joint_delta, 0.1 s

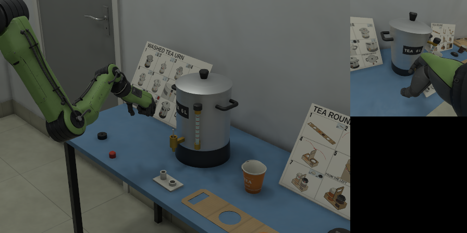R joints -5 29 111 -75 84, 475 -353 204, 34 19 -92, 42 -91 -3, 33, tips 15 13 124, 15 80 125, 6 43 74, -10 40 66. Torso joints 838. Base. Camera -993 -1206 1026, 80 40 -44, 44 -90 -1

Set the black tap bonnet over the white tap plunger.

R520443474536390499t500500500i500500500m500500500r500500500 B500500500
